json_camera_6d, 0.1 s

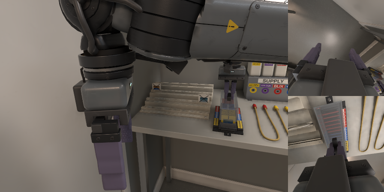R 357 -2 793, 6 94 34, 93 7 -37, 13. L -36 87 286, 6 94 34, 2 -34 94, 94. Base. Camera 397, -6 -94 -34
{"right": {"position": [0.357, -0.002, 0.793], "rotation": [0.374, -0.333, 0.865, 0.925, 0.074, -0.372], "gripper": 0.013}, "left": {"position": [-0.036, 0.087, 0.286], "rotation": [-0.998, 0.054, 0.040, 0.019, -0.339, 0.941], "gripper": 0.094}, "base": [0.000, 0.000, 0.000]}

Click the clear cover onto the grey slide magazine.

{"right": {"position": [0.357, 0.010, 0.797], "rotation": [0.374, -0.333, 0.865, 0.925, 0.075, -0.372], "gripper": 0.000}, "left": {"position": [-0.036, 0.087, 0.286], "rotation": [-0.998, 0.053, 0.040, 0.019, -0.339, 0.940], "gripper": 0.094}, "base": [0.000, 0.000, 0.000]}
